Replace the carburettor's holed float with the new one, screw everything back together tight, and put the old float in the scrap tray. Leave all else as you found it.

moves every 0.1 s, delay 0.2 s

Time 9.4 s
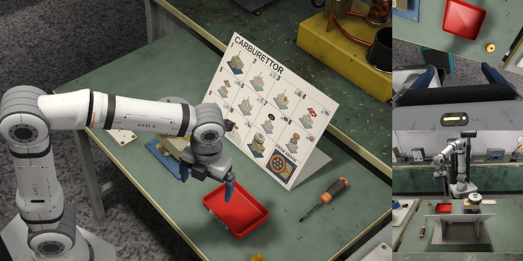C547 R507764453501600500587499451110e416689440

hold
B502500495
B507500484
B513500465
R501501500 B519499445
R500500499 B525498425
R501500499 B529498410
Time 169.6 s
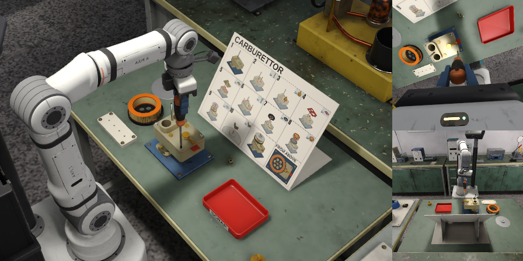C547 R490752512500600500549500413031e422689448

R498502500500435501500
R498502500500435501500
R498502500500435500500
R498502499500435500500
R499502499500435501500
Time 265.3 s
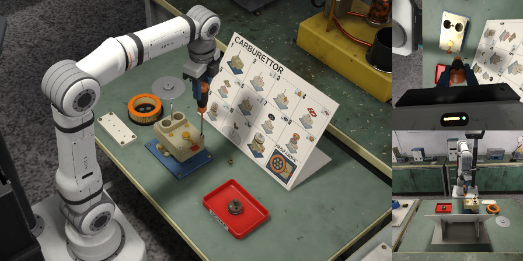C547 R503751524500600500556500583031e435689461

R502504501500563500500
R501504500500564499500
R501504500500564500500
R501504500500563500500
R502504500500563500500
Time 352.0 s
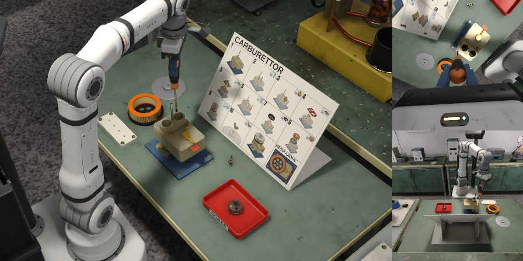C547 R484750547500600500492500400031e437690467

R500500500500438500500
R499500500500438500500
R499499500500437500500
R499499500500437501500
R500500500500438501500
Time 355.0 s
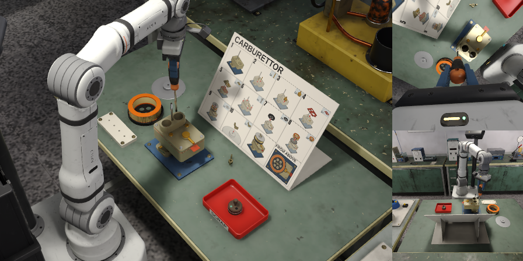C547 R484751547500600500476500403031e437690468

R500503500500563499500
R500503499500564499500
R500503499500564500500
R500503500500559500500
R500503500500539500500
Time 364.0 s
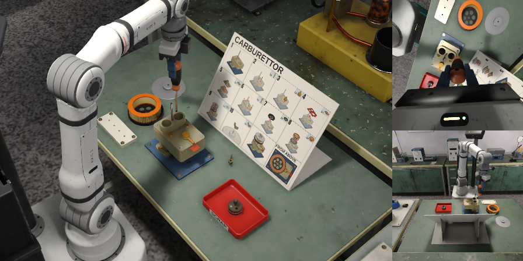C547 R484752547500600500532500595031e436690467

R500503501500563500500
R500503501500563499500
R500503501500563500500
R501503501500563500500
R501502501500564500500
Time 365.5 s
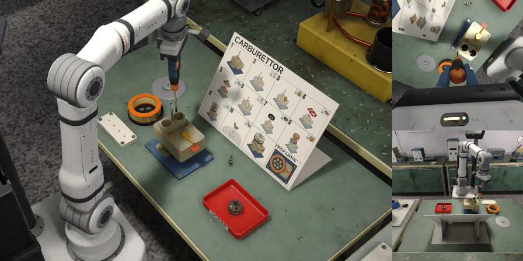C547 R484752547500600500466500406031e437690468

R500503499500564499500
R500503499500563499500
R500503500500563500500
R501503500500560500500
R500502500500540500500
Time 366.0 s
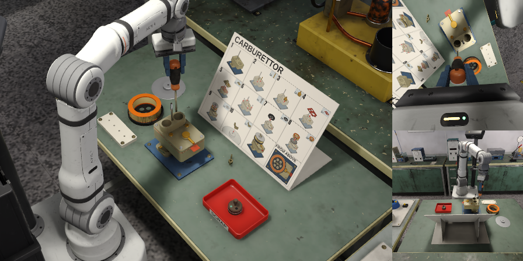C547 R484752547500600500401500485031e436689467

hold
R500502501500504500500
hold
hold
hold
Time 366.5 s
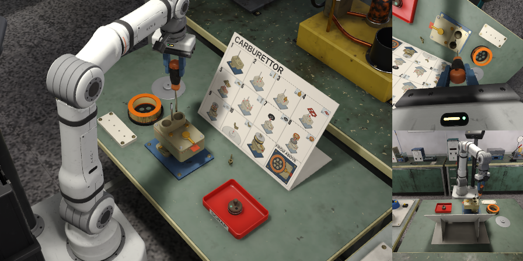C547 R484752547500600500405500531031e436690467

R500499500
R500496500500496500500
R500496500500476500500
R500497500500454500500
R500499500500441501500
R500499501500438501500
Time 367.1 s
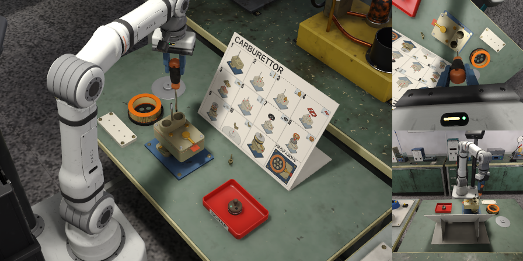C547 R484751547500600500401500511031e436690467

R501500501500438501500
R500500500500438500500
R500500500500438500500
R500499500501438501500
R500500501500438501500
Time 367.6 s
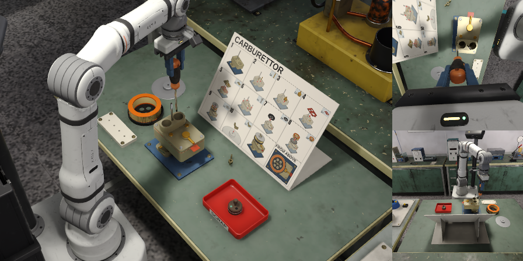C547 R484751547500600500443500418031e437690467

R500500500500438501500
R499500500500437500500
R499499500500437501500
R500499500500438501500
R500500500500438501500
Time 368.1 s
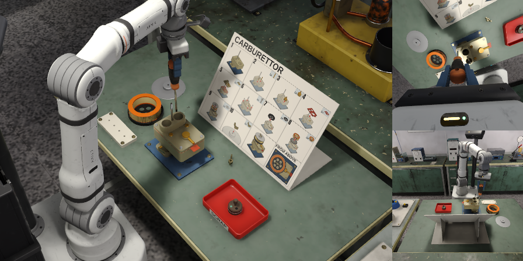C547 R484751547500600500545500411031e437690467

R500500500501438500500
R499499500501437500500
R499499499500437500500
R500500499500438500500
R500500499500438500500
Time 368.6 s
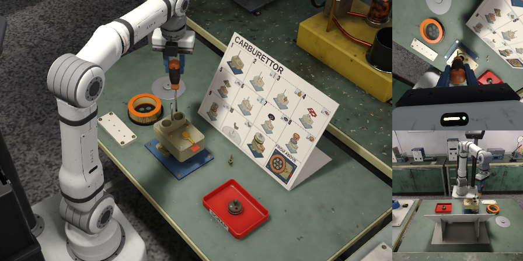C547 R484751547500600500600500498031e437690467

R500499500500438501500
R500499500500437501500
R500501500500441500500
R500503499501462500500
R499505499500488500500
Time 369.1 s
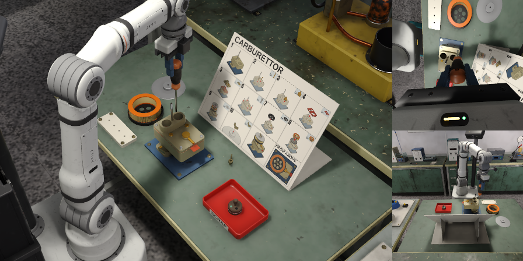C547 R484751547500600500550500587031e437690467

R500505500500521500500
R500503501500546500500
R500502501500560500500
R500502501500563500500
R500502501500563500500
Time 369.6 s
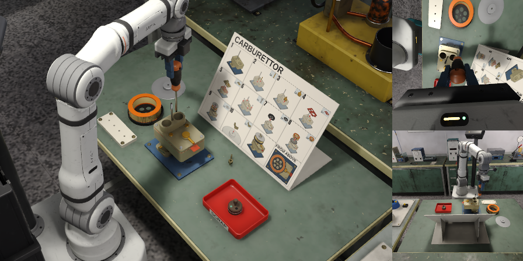C547 R484752547500600500564500577031e436689467

R500502501500563500500
R500502501500563500500
R500502501500563500500
R500502500500564499500
R501503500500564500500
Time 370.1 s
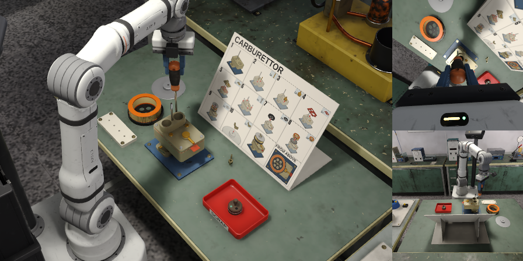C547 R484752547500600500598500481031e437690467

R501502500500563500500
R501502500500563500500
R500502501500564499500
R500503500500564499500
R501503500500563499500
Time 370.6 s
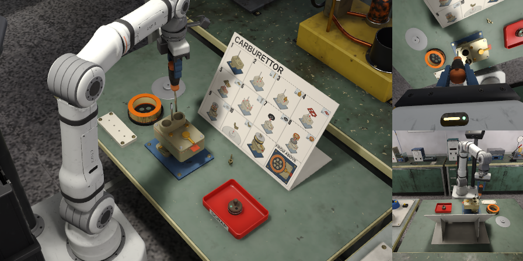C547 R484752547500600500530500404031e437690468

R501503500500563500500
R501503500500564500500
R500503500500564499500
R500503500500564499500
R500503500500565499500
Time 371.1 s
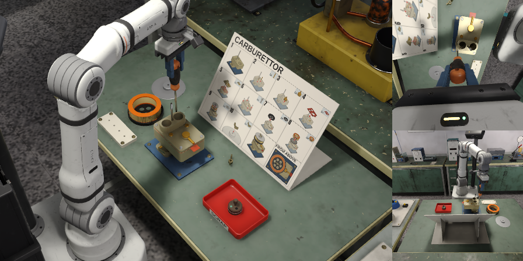C547 R484752547500600500430500428031e437690468

R500503500500565500500
R500503500500561500500
R500503500499543500500
R500502500499521500500
hold
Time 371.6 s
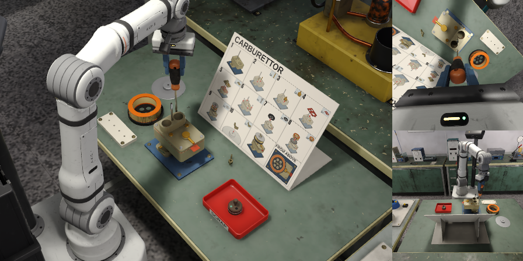C547 R484752547500600501402500522032e436690467

hold
R501499499500502500500
R501494499500496500500
R501488498500476500500
R500482496500453500500
R500484494500440500500
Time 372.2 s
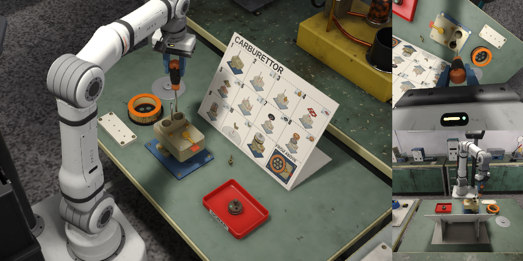C547 R484752547500600500404500527032e436690467

R501485492500438501500
R501487490500438501500
R501488488500438501500
R501490486500438500500
R502491485500438500500
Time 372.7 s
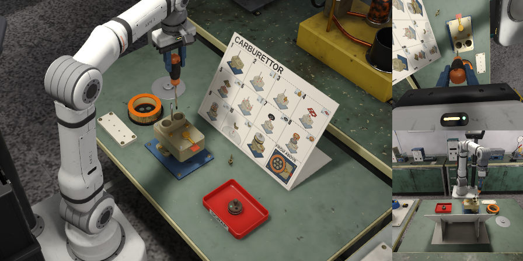C547 R484744544500600500422500438032e435689465

R502493484500437500500
R502494484500437501500
R501495484500438501500
R502496484500438501500
R502497483500437500500
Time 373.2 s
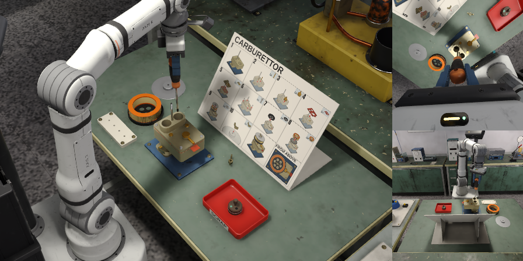C547 R485740536500600500518500402032e433689460

R502498483500437500500
R501499482500438500500
R501500483500438501500
R502500483500438501500
R502501483500437500500
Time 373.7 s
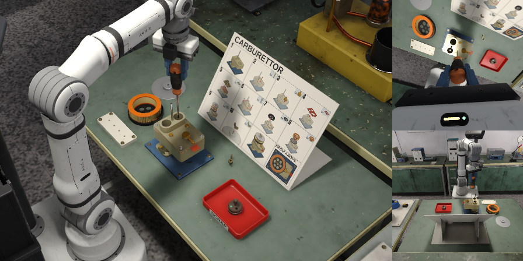C547 R486739528500600500595500469032e429689455

R502503483500437500500
R501503483500437500500
R502505484500438501500
R502506485501438500500
R501508486501438500500
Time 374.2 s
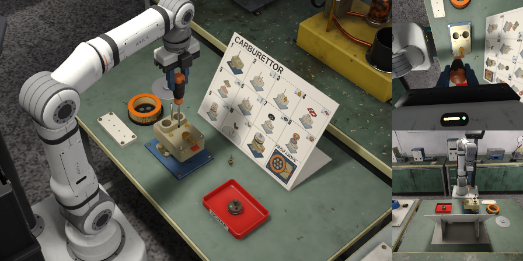C547 R487740519500600500572500569032e425689451

R501509486500438500500
R501513488500442500500
R501514491500450501500
R500510495500469500500
R500504499500487500500
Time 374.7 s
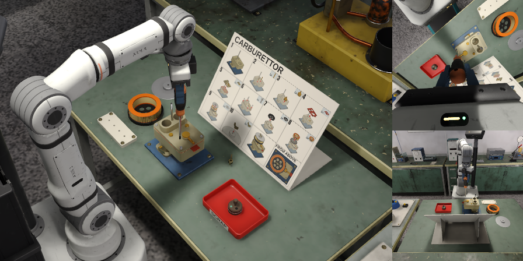C547 R488744512500600500475500597032e422689448

hold
hold
R501504501
R501509501
R501511501
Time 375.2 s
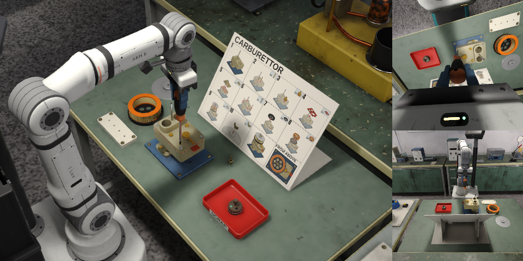C547 R488747511500600500450500586032e421689447

R500510500500504500500
R500506500500525500500
R500503500500548500500
R500503500500562500500
R500503500500565500500
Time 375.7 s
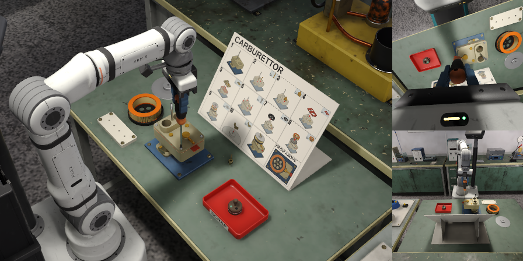C547 R489751511500600500460500592032e421689448

R500503500500565500500
R500502500500565500500
R499502500500566500500
R499502500500566500500
R499502500500565500500
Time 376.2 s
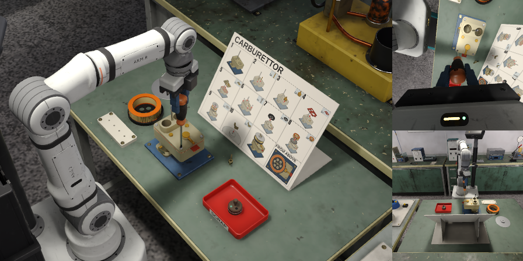C547 R489751511500600500563500578032e421689448

R500502500500565500500
R500502501500565500500
R499502501500566500500
R499502501500566500500
R499502500501565500500
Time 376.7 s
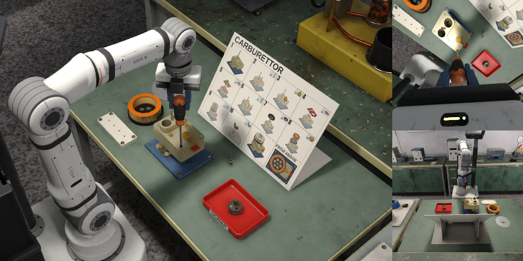C547 R489751511500600500597499477032e421689448

R500502500501565500500
R500502501500565500500
R500502501500566500500
R500502501500565500500
R499502500501565499500
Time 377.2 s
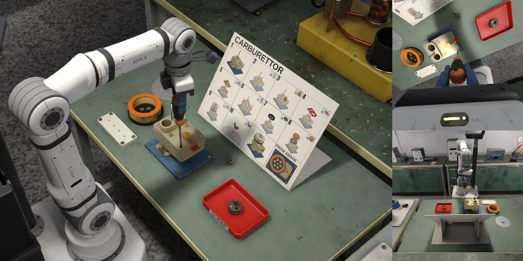C547 R489751511500600500522499402032e421689448

R500502501500565499500
R500502501500566500500
R500502501500566500500
R500502500500566500500
R500502500500565499500
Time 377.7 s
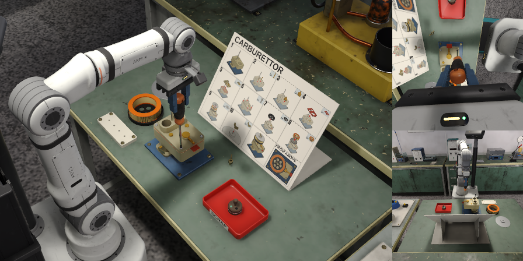C547 R488751511500600499422500438032e421689448

R500502500500565500500
R500502500500561500500
R500502500500541500500
hold
hold
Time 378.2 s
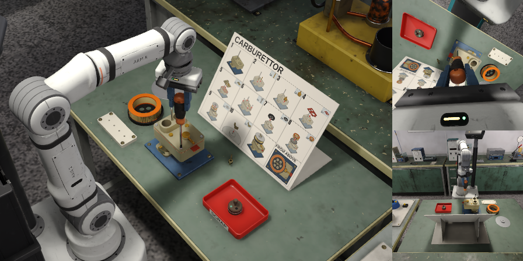C547 R489751511500600500409500542032e421689448

hold
R500499500
R500496500500497500500
R499495500500477500500
R499497500500454501500
R500499500500440501500
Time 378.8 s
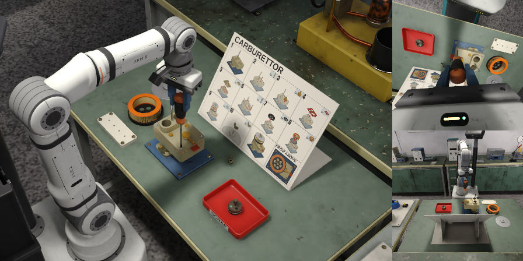C547 R489750512500600500415500552032e421689448

R500500500501438501500
R500499500501438500500
R500499500501438500500
R500500500500438501500
R500500499500438501500
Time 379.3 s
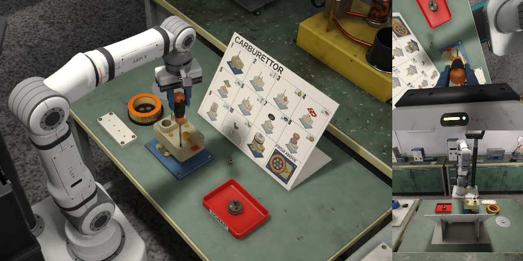C547 R488750511500600500411500455032e421689448

R500500499500438500500
R500500500501437500500
R500500500500437501500
R500499500500438501500
R500499500500438500500
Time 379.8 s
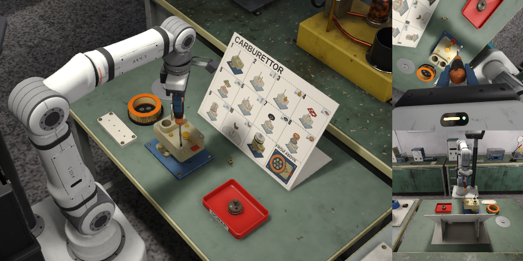C547 R488750511500600500498500400032e421689447

R500499500501438500500
R500500499500437500500
R501500500500437500500
R500500500500438500500
R500500500500438501500
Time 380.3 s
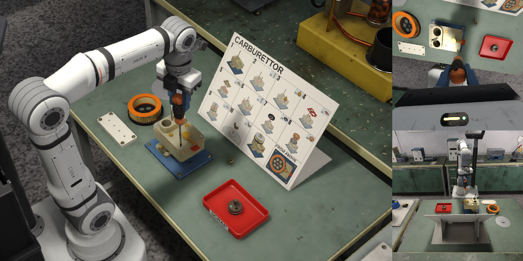C547 R489750511500600500587500451032e421689448

R500500500500438501500
R501499500500437500500
R501499500501437500500
R500500500501442500500
R500503500500462500500
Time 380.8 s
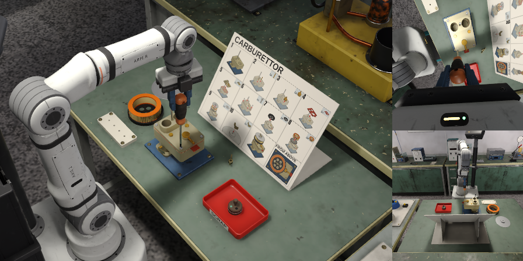C547 R489750511500600500584500554032e421689448

R500506500500488500500
R500505500500521500500
R500503500500546500500
R500502500500559500500
R500502500500563500500
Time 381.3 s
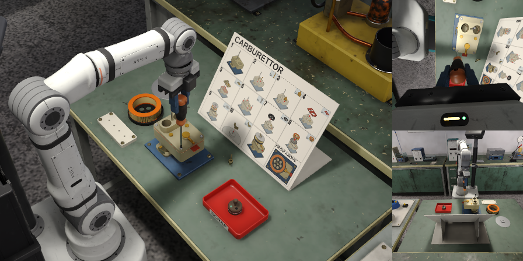C547 R489751511500600500569500572032e421689448

R499502500500563500500
R499502500500563500500
R499502500500563500500
R500502500500564500500
R500502501500564500500
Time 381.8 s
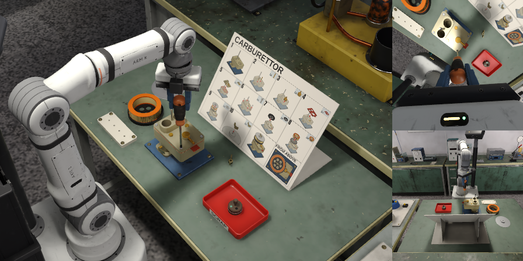C547 R489751511501600500597499475032e421689447

R499502501500563500500
R499502501500563500500
R499502500501563500500
R500502500501563500500
R500502501501563500500
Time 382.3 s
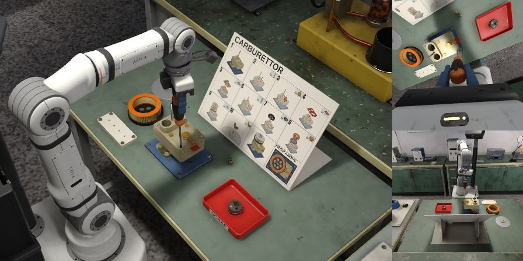C547 R488751511501600499524499403032e421689448

R500502501500563500500
R500502501500564500500
R500502501500564500500
R500502501500563500500
R500502501500563500500
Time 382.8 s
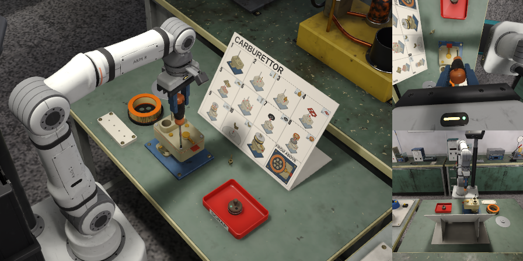C547 R488751511500600500425500434032e421689448

R500502500501563499500
R500502500501563499500
R500502500500559500500
R501502501500540500500
hold
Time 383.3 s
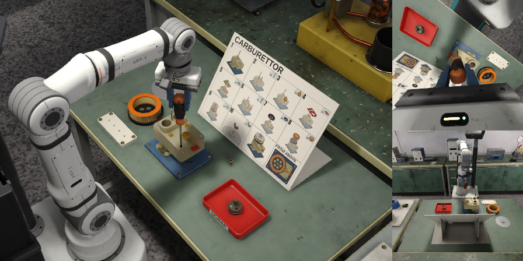C547 R488751511501600500406501534032e421689448

hold
hold
R500499500
R500496500501497500500
R500496500501477500500
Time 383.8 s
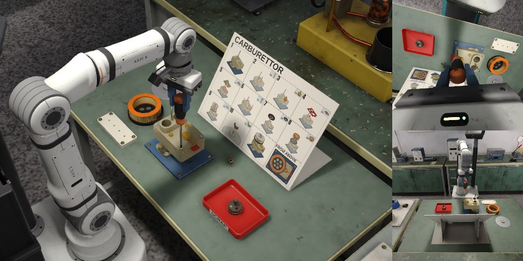C547 R489751512500600500417500555032e421689448

R500497500500454500500
R499499500500441501500
R499499500500438501500
R500500500500438501500
R500500500500438500500
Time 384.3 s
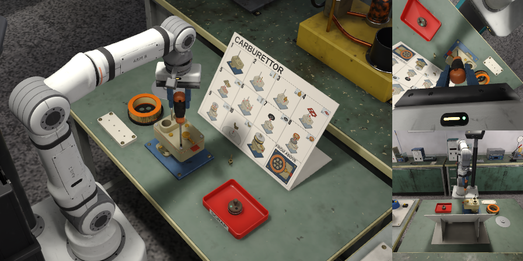C547 R488750512500600500400500496032e421689448

R500500500500438501500
R500499499501437501500
R500499499501437501500
R500500499501438500500
R500500500500438500500
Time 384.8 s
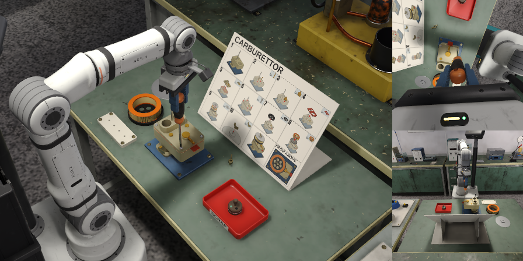C547 R489750511500600500456500410032e421689448

R500500500500438500500
R500500500500437501500
R500499499500437501500
R501499500500438500500
R501500500500438500500
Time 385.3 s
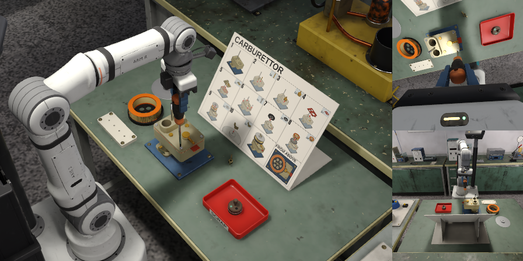C547 R488750511500600500559500419032e421689448

R500500500501438500500
R500500500500437501500
R500499500500437500500
R500500501500438500500
R500499500501438500500
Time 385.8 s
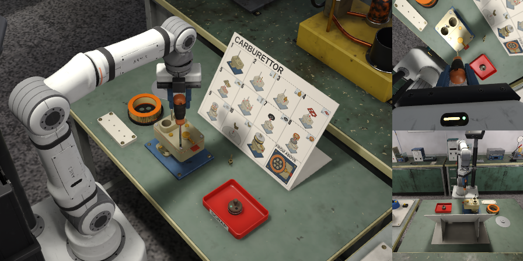C547 R489750511500600500599500513032e421689448

R500500500501442501500
R501503500500461500500
R500506500500488500500
R500505500500521500500
R500502500500546500500
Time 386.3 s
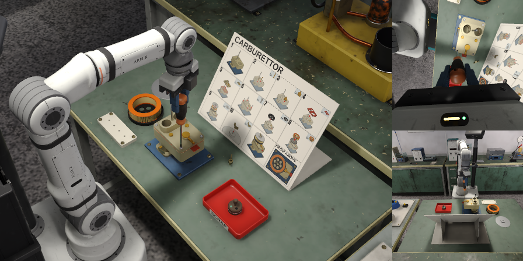C547 R489751511500600500553500584032e421689448

R500502500500559500500
R499502500500563500500
R499502500500564500500
R499502500500564500500
R500502500500563500500
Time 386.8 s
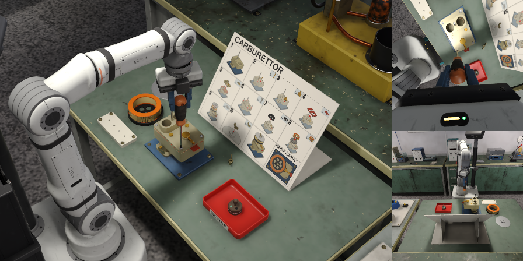C547 R489751511501600500598499518032e421689448

R500502500500563500500
R500502500500563500500
R499502501500564500500
R499502501500564500500
R499502501500563500500
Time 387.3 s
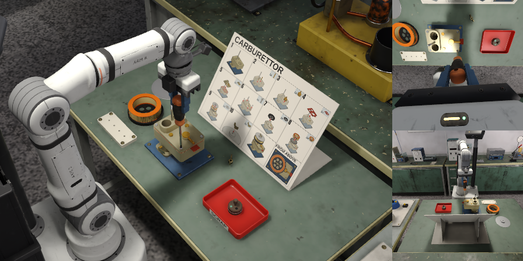C547 R489751511500600500562499422032e421689448

R500502500501563500500
R500502500501563500500
R500502500501564500500
R500502501500564500500
R500502501500564500500
